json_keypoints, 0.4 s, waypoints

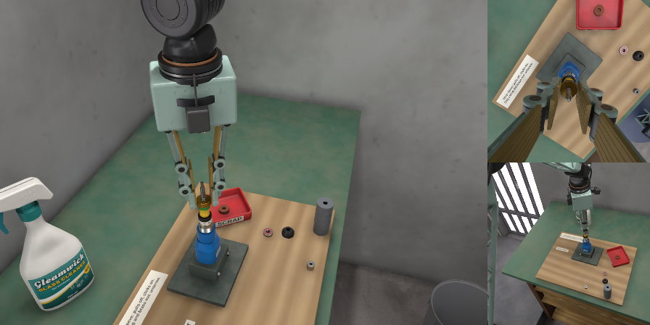R 795 -18 245, 0 0 -100, -87 -50 0, 26. Camera 555 454 727, 25 -74 -62, -95 -32 0
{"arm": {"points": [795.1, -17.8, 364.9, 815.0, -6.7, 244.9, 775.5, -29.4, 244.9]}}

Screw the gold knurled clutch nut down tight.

{"arm": {"points": [795.1, -17.9, 365.0, 811.7, -8.8, 245.0, 778.8, -27.4, 245.0]}}
